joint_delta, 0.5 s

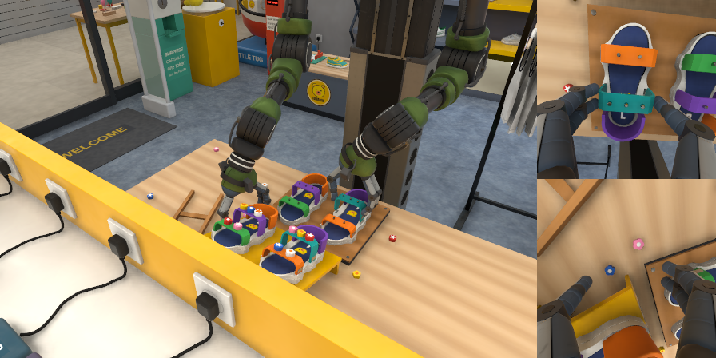R joints -20 9 76 -22 -58 -140, 538 -83 49, -10 2 -99, -97 23 10, 96, tips 0 -57 145, 12 56 146, -12 56 146. L joints -5 -17 107 40 -82 90, 374 124 76, 11 -1 -99, -1 -100 1, 71, tips 0 44 145, 12 -44 147, -12 -44 146. Torso joints 815. Base. Camera 1102 438 691, -64 -51 -57, -60 80 -3

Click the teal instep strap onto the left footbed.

R502503485502513498499t500499500i500500500m500500500 L500500501500499500485t500491500i500508500m500508500 B500500500
